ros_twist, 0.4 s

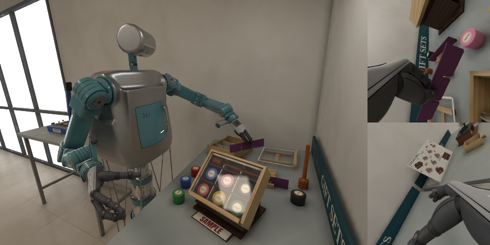R 348 -388 208, 90 41 -17, 36 -90 -27, 96, tips 15 -12 123, 21 106 124, 4 106 125. L 510 303 117, 48 20 -86, -58 80 -13, 0, tips 15 -41 124, 21 -53 125, 4 -52 125. Base. Camera 694 -676 499, -49 83 -26, 87 49 -5

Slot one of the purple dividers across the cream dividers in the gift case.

right_twist: {linear: {x: 0.000, y: 0.000, z: 0.000}, angular: {x: 0.00, y: 0.00, z: 0.00}}
right_gripper: {position: 0.096}
right_thumb: {thumb_x: 0.000, thumb_y: 0.000, thumb_z: 0.000}
right_index: {index_x: 0.000, index_y: 0.000, index_z: 0.000}
right_middle: {middle_x: 0.000, middle_y: 0.000, middle_z: 0.000}
left_twist: {linear: {x: -0.103, y: 0.115, z: 0.018}, angular: {x: 0.03, y: -0.01, z: 0.69}}
left_gripper: {position: 0.001}
left_thumb: {thumb_x: 0.000, thumb_y: 0.000, thumb_z: 0.000}
left_index: {index_x: 0.000, index_y: 0.000, index_z: 0.000}
left_middle: {middle_x: 0.000, middle_y: 0.000, middle_z: 0.000}
cmd_vel: {linear: {x: 0.000, y: 0.000}, angular: {z: 0.000}}
